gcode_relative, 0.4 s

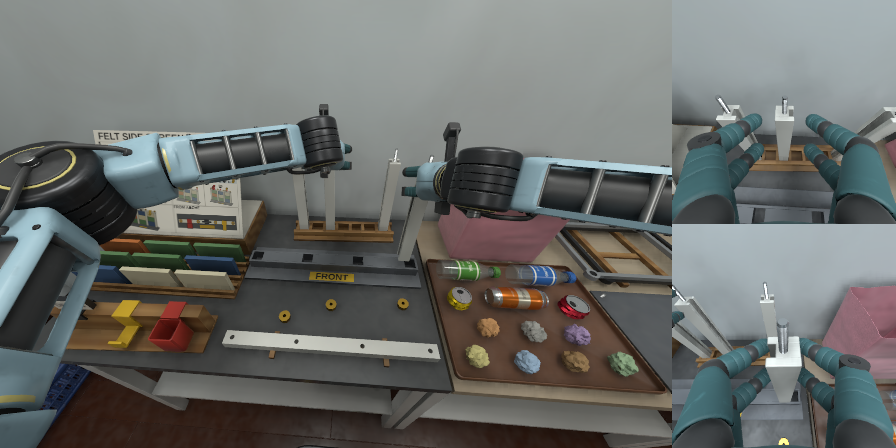R 576 -151 320, 83 0 -55, 0 -100 0, 24, tips 19 -20 129, 19 20 130, -19 20 130, -19 -20 130. L 678 64 314, 83 4 -55, 4 -100 0, 44, tips 19 30 131, 19 -31 131, -19 -31 131, -19 31 131. Base. Head 4 42. Camera 138 5 596, 73 5 -68, 7 -100 0

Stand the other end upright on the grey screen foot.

T1 G91 G1 X0.0 Y0.0 Z0.0 A0.0 B0.0 C0.0 S8.6
T2 G91 G1 X22.0 Y0.9 Z-30.6
